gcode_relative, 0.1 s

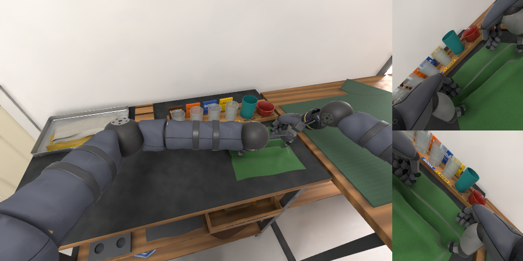R 620 -261 15, 0 0 -100, 86 50 0, 49, tips 15 14 124, 21 78 125, 4 78 125, -12 78 122, -27 80 109. L 537 -91 15, 1 -1 -100, -98 -17 -1, 29, tips 15 -27 124, 21 -72 125, 4 -70 125, -13 -65 122, -27 -67 110. Base. Head 7 46. Camera 130 10 521, 69 8 -72, 12 -99 0

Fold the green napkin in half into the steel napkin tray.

T1 G91 G1 X-0.2 Y0.0 Z2.7 A0.0 B0.0 C0.0 S51.3
T1 M100 (thumb) 0.0 -1.7 0.0
T1 M100 (index) 0.0 2.2 -0.2
T1 M100 (middle) -1.0 2.7 -0.4
T1 M100 (ring) 0.0 2.4 0.0
T1 M100 (little) 0.2 2.7 0.1
T2 G91 G1 X0.0 Y0.0 Z0.0 A0.0 B0.0 C0.0 S30.0
